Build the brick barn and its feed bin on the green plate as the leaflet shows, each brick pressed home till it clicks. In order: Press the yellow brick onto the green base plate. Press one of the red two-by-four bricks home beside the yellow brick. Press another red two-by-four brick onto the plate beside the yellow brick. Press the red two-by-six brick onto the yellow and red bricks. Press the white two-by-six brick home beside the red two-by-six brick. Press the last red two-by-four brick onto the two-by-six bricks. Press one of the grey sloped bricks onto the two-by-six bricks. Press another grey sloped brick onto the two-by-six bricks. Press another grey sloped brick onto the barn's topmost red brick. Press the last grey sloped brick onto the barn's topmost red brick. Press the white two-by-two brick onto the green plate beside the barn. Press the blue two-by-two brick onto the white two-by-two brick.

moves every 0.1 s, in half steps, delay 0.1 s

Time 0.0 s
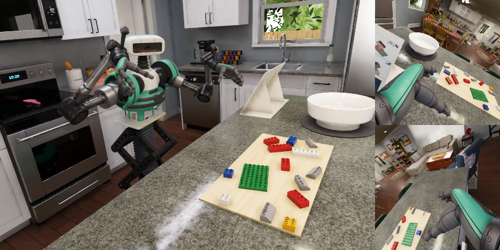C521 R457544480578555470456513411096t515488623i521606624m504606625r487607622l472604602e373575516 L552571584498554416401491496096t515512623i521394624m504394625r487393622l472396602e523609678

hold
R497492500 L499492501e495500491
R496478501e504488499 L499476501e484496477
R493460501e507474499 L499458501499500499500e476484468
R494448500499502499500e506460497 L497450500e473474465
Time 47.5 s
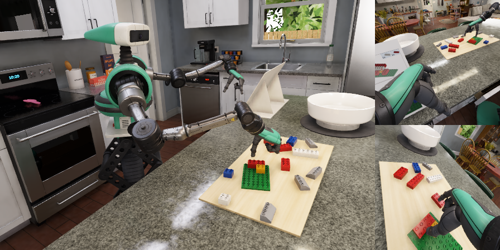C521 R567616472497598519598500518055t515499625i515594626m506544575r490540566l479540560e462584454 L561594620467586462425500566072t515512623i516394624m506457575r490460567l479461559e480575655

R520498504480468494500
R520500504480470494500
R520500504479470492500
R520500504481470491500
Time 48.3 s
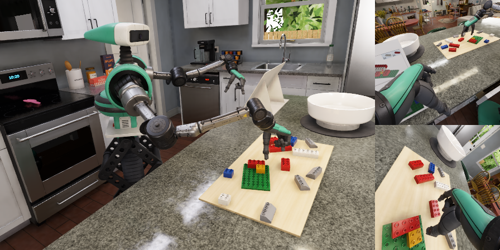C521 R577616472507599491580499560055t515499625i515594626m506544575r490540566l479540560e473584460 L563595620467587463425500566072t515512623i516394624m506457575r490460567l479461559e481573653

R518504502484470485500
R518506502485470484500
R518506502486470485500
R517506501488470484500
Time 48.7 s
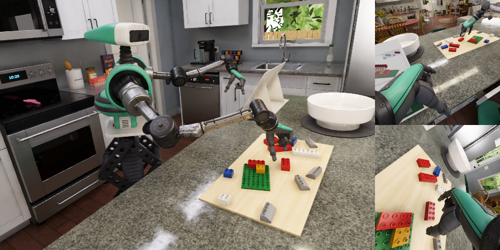C521 R581616473520597484566499575055t515499625i515594626m506544575r490540566l479540560e476584462 L563595620467587463425500566072t515512623i516394624m506457575r490460567l479461559e481573653

R518506502489468483500
R517506501489470483500
R514506501489472483500
R511506500492478486500
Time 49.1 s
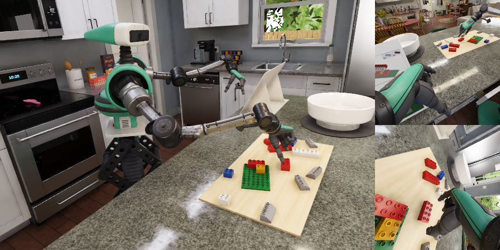C521 R586618473537591482545499590055t515499625i515594626m506544575r490540566l479540560e478585464 L563595620467587463425500566072t515512623i516394624m506457575r490460567l479461559e481573653

R510506499493482490500
R507502499496486493500
R504500499497492494500
R501500501
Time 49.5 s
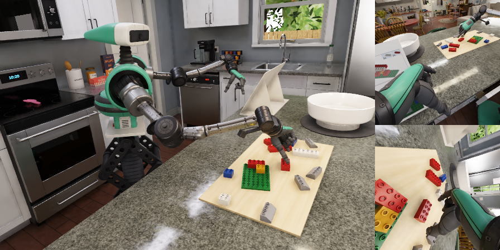C521 R588619473546587484533500594055t515499625i515594626m506544575r490540566l479540560e479586465 L563595620467587463425500566072t515512623i516394624m506457575r490460567l479461559e481573653

R500500503500498500500
hold
R500498500500500500500 L500500500
hold
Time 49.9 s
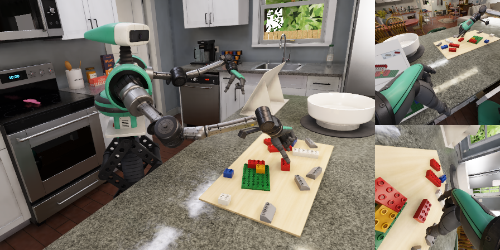C521 R588619473547587484532500595055t515499625i515594626m506544575r490540566l479540560e479586465 L563595620467587463425500566072t515512623i516394624m506457575r490460567l479461559e481573653

hold
hold
R493512501500498500500
R489524502500496500500
R491530503
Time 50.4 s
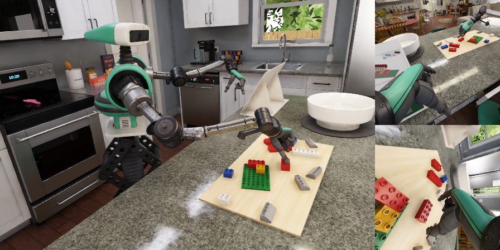C521 R588620473547587484531500595055t515499625i515594626m506544575r490540566l479540560e479587465 L563595620467587463425500566072t515512623i516394624m506457575r490460567l479461559e481573653

R496532501
R499526501
R500518500
R500508500
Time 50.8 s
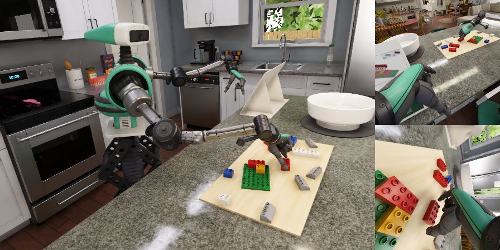C521 R587626474547587485530500595055t515499625i515594626m506544575r490540566l479540560e477589466 L563595620467587463425500566072t515512623i516394624m506457575r490460567l479461559e481573653

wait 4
Rt500502500i500499500
Rt500504500i500497500
Rt500504500
Rt500504500i500497500
Rt500504500i500497500
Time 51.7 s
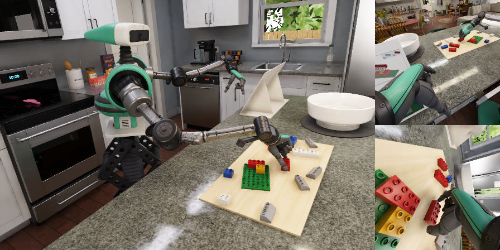C521 R587627474547587485530500595048t515504625i515591626m506544575r490540566l479540560e477589466 L563595620467587463425500566072t515512623i516394624m506457575r490460567l479461559e481573653

Rt500504500i500497500
Rt500504500i500497500
Rt500504500i500497500
Rt500504500i500497500
Rt500504500i500497500
Ri500497500
R500500500t500507500i500492500m500500499
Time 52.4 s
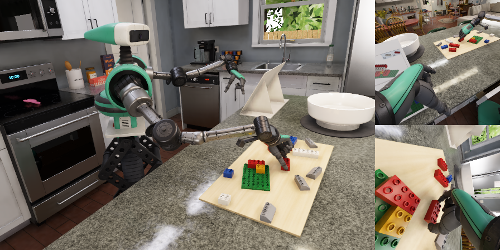C521 R587627474547587485530500595040t515510625i515586626m506544575r490540566l479540560e477589466 L563595620467587463425500566072t515512623i516394624m506457575r490460567l479461559e481573653

Rt502525496i502475497m500500497r500501498l500500498
Rt503541489i504460490r500500497
Rt504544487i505456488m500500497l501500497
Rt504545486i505454486m500500497r500500497
R499496499m500500497r500500497l501500498
R497482500i502453485m500500497r500500497l500500498
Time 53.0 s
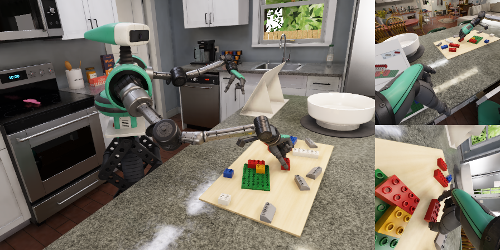C521 R587627474548587485531500595036t514514624i521585626m506544570r490540562l479540556e477589466 L563595620467587463425500566072t515512623i516394624m506457575r490460567l479461559e481573653

R497464500500500500500t507543486m500500497r500500497l500500498
R493448498499508499500
R486446494500518500500t508544485m500500497r500501497l500501498
R481460491500528500500
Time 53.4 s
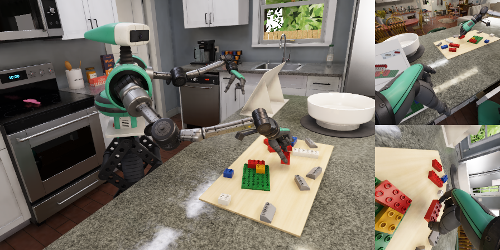C521 R586619473547586482535500594036t517514625i513585625m506544567r491540559l479540554e476587464 L563595620467587463425500566072t515512623i516394624m506457575r490460567l479461559e481573653

R476476489500532500500t502544486m500500497l500501498
R474486489500534500500
R474490489500536500500t500543486m500501498r499501499l500501498
R475492491500538500500e461478470
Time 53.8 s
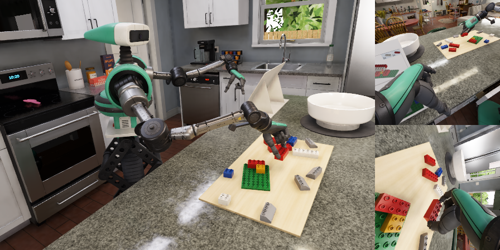C521 R580614470541587472556500583035t519514625i512585625m507544563r491541557l479541552e468585457 L563595620467587463425500566072t515512623i516394624m506457575r490460567l479461559e481573653

R475494491500538500500
R474496489500536500500t500543486r500502499
R474496489500536500500
R475496488500538500500
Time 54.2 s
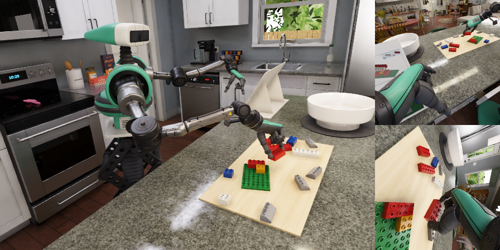C521 R574613467532587462577500564036t517514625i512585625m506545563r490542556l478542551e461581452 L563595620467587463425500566072t515512623i516394624m506457575r490460567l479461559e481573653

R475496488500538500500
R475500488500538500500t500543486
R474502486500538500500
R474500486499538499500
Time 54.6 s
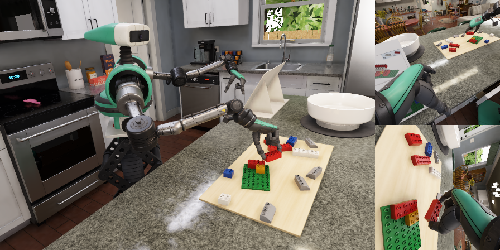C521 R569613464520587454591500540036t515514624i512586625m506545563r490543556l478542551e458579450 L563595620467587463425500566072t515512623i516394624m506457575r490460567l479461559e481573653

R474502486499538499500
R474504486500538500500
R475504485500538500500
R475504485500536500500
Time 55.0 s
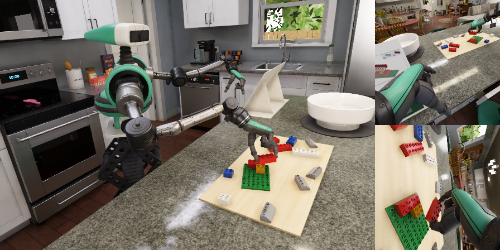C521 R562614460507587451599500513036t513515624i513586625m506545563r490543556l478542551e456581450 L563595620467587463425500566072t515512623i516394624m506457575r490460567l479461559e481573653

R475506485499536501500
R475510485499536501500
R476514486500532500500
R481522488500526500500
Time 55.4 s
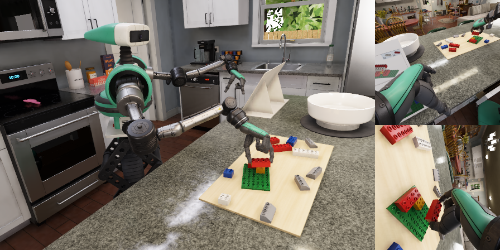C521 R557615457494587450599500487036t513515624i513586625m506545563r490543556l478542551e457583452 L563595620467587463425500566072t515512623i516394624m506457575r490460567l479461559e481573653

R485528492499520501500
R493528495499512501500
R499524499
R499514499
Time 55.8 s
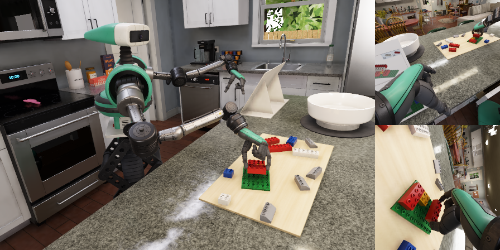C521 R554621456487586451597500475036t513515624i513586625m506545563r490543556l478542551e458586453 L563595620467587463425500566072t515512623i516394624m506457575r490460567l479461559e481573653

hold
hold
hold
hold
R501504510504500499500
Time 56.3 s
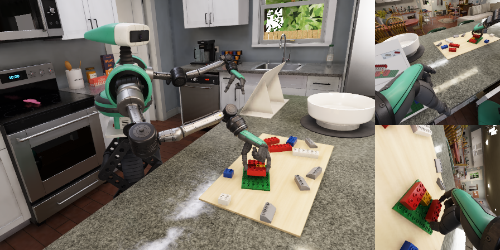C521 R554622456487586451597500475036t513515624i513586625m506545563r490543556l478542551e457587453 L563595620467587463425500566072t515512623i516394624m506457575r490460567l479461559e481573653

R501508516510498499500
R499510517508498500500
R498510513506500500500
R500508506
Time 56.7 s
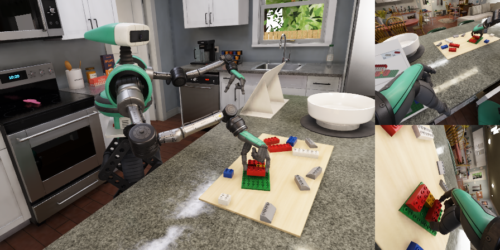C521 R554624459488589456597501476036t512515624i513586625m506545563r490543556l478542551e457588454 L563595620467587463425500566072t515512623i516394624m506457575r490460567l479461559e481573653

R501508501
R500506497
R500502494
hold
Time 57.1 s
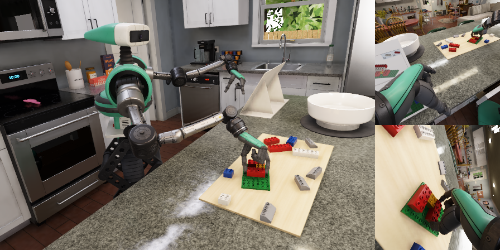C521 R554626459488589456597501475036t512515624i513586625m506545563r490543556l478542551e457589454 L563595620467587463425500566072t515512623i516394624m506457575r490460567l479461559e481573653

R500502497
R500502500
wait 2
R499502501
hold
R500502500
hold
Rt505542486i507450485
R500504500
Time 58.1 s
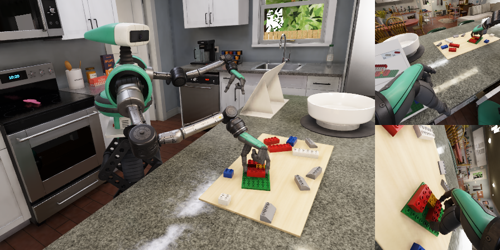C521 R554626459488589456597501475036t512515624i513586625m506545563r490543556l478542551e457589454 L563595620467587463425500566072t515512623i516394624m506457575r490460567l479461559e481573653

R500512500
R500522503
R500530503
R501536501503498506500t506542486i503451485
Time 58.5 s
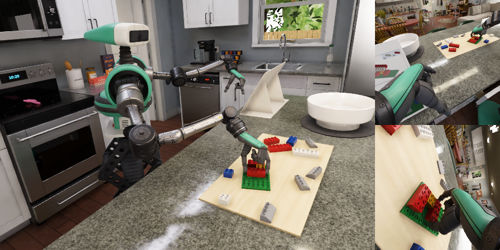C521 R554626458488589456597500474036t513515624i518586625m506545563r490543556l478542551e457589455 L562594620467587463425500566072t515512623i516394624m506457575r490460567l479461559e481573653

R501540501504498510500t507543486i503452486
R503538503505498512500
R500534500503498506500
R499534499500496500500
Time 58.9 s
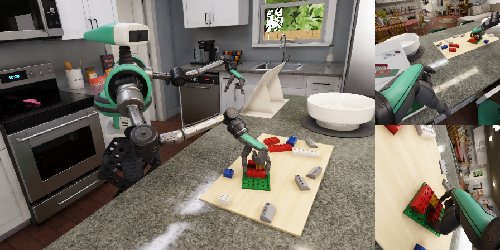C521 R555627459486589456596502474036t509515624i512586624m506545563r490543556l478542551e459590456 L562594621467587463425500566072t515512623i516394624m506457575r490460567l479461559e481573653

R497534494500498494500
R496534493500498492500
R497534491
hold
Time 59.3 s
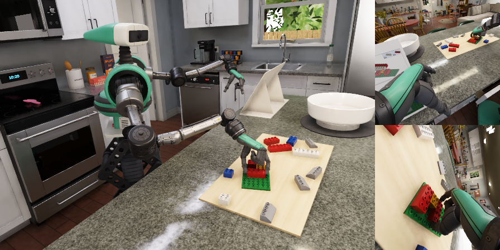C521 R554627459492589455596496474035t508516623i512587624m506545563r490543556l478542551e456590455 L562594621467587463425500566072t515512623i516394624m506457575r490460567l479461559e481573653

R502532493503498509500
R502530496504498513500
R502522496
R500512497503498503500
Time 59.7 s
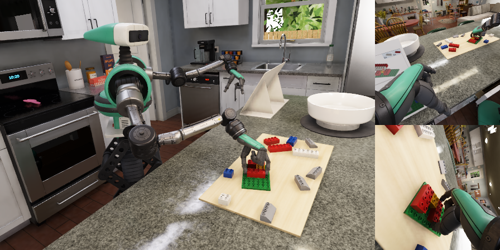C521 R554627459489589455596498474035t509516623i512587624m506545563r490543556l478542551e458590455 L562594621467587463425500566072t515512623i516394624m506457575r490460567l479461559e481573653

R501504499
R501498499
R500498500
L500500500
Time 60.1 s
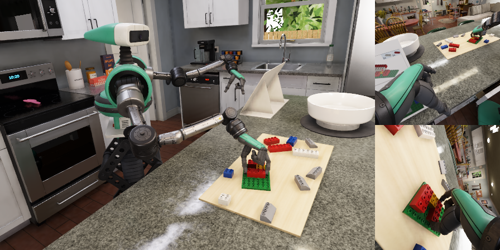C521 R554627459488589456597500474035t512515624i513587624m506545563r490543556l478542551e457590455 L563595620467587463425500566072t515512623i516394624m506457575r490460567l479461559e481573653

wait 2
Rt505542486
hold
Rt503533492i505463494
R500500500t501512499i502487500
Rt500499500i500501500
Rt500499500i499502500
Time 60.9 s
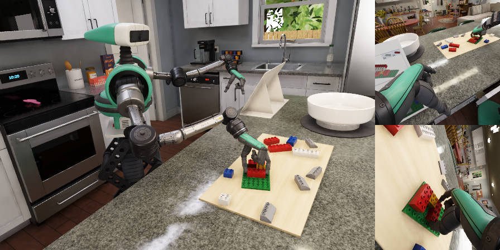C521 R554627459488589456597500474036t513515624i514587624m506545563r490543556l478542551e457589455 L563595620467587463425500566072t515512623i516394624m506457575r490460567l479461559e481573654

Rt500499500i499502500
Rt500499500i500502500
Rt501494500i501504500m500499502r500499501l500499501
Rt501488500i501508501m500499506r500499502
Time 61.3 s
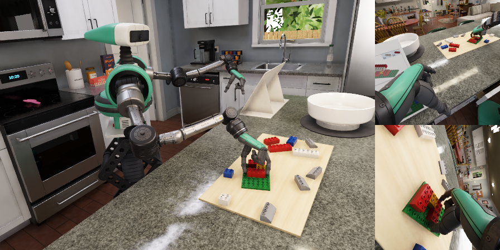C521 R554627459488589456597501475040t512512624i513590624m506545563r490543556l478542551e457589455 L563595620467587463425500566072t515512623i516394624m506457575r490460567l479461559e481573654

R500498500t502490500i502505501m500498507r500498506l500499504
Ri501500501m500499507r500499504l500499504
Rt501499500i501496500m500500506r500499507l501499506
Ri500496500
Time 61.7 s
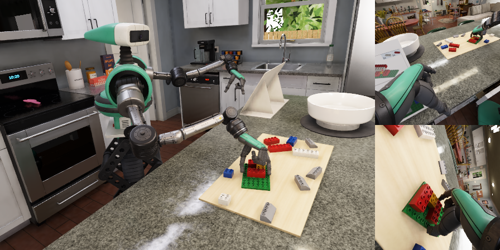C521 R554627459488589456597501475053t514501624i515595625m506543571r490541561l478540555e457589455 L563595620467587463425500566072t515512623i516394624m506457575r490460567l479461559e481573654

Ri500497500r500499504l501499504
Rl500500502
Rl500500501
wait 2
R500478500t500494500i500506500
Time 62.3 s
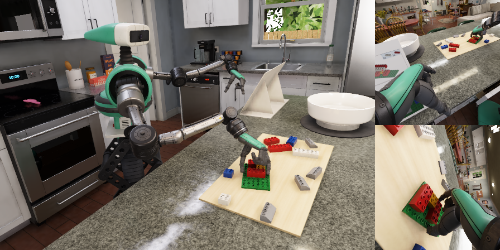C521 R554627459488589456597501475051t515502624i515592625m506543574r490540566l479539559e457589455 L563595620467587463425500566072t515512623i516394624m506457575r490460567l479461559e481573654

R503458506501498499500t500489499i500511499
R522448526504494499500t501487499i501512498
R539450548506490500500
R556462566508488500500
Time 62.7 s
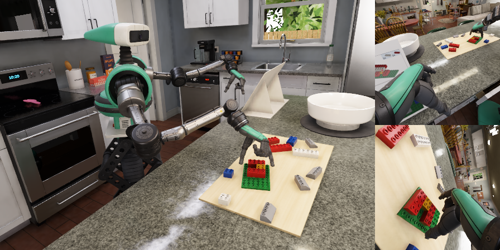C521 R557618463490590457597500477069t515490623i515603624m506543574r490540566l479539559e460588455 L562595620467587463425500566072t515512623i516394624m506457575r490460567l479461559e481573653

R565476576510486499500t500499500
R568488582510484496500
R568496582510484496500
R568502582511484498500
